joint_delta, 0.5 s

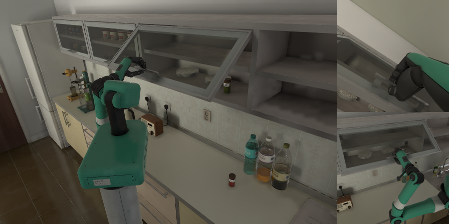R joints -27 71 135 -72 -82 -26, 515 -58 816, 60 -71 -37, 24 -28 93, 6, tips 21 44 152, 30 70 155, 6 71 154. Camera -739 -195 1163, 90 1 -45, -3 -100 -7

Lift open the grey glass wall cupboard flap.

R412743270356410485494t502522492i499484494m499494497
